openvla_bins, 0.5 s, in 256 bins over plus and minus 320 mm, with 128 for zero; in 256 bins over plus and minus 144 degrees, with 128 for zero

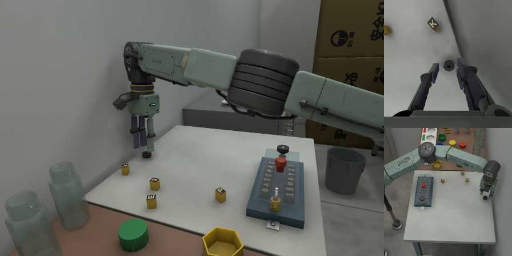R -138 45 696, -1 96 29, -72 -21 66, 41. Base. Camera 332, -5 -93 -36

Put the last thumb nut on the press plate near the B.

128 130 129 128 128 128 86 128 128 128
